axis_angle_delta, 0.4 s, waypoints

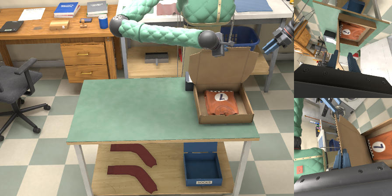R 650 4 355, -59 57 -58, 70 0 -71, 2. L 627 225 326, 0 -67 -74, 100 0 0, 30. Base. Camera 2058 -354 1165, -78 -3 -62, -1 100 -4

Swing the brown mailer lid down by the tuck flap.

right position: 0.5 0.1 -0.6; rotation: -0.01 1.00 0.00 14.2; gripper: 0.0
left position: 0.0 0.0 0.0
base: 0.0 0.0 0.0
